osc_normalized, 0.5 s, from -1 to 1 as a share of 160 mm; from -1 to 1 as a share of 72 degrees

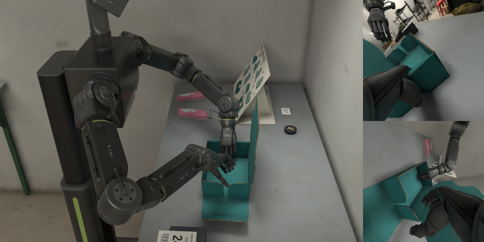R 447 -138 123, 54 0 -84, 1 100 1, 55, tips 13 4 104, 18 73 105, 4 71 106, -10 72 102, -24 73 92. L 442 129 14, 1 4 -100, 3 100 4, 5, tips 13 -32 103, 17 -49 104, 4 -50 103, -11 -50 102, -23 -54 91. Base. Camera 435 -1170 990, -10 84 -53, 99 9 -5

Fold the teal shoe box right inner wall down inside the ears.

[-0.028, -0.577, -0.138, 0.096, 0.245, 0.021, -0.50, 0.000, 0.007, 0.001, 0.000, 0.000, 0.000, 0.000, 0.000, 0.000, 0.000, 0.000, 0.000, 0.000, 0.000, 0.000, 0.000, 0.000, 0.000, 0.000, 0.000, 0.000, 0.99, 0.000, 0.000, 0.000, 0.000, 0.000, 0.000, 0.000, 0.000, 0.000, 0.000, 0.000, 0.000, 0.000, 0.000, 0.000, 0.000, 0.000, 0.000]
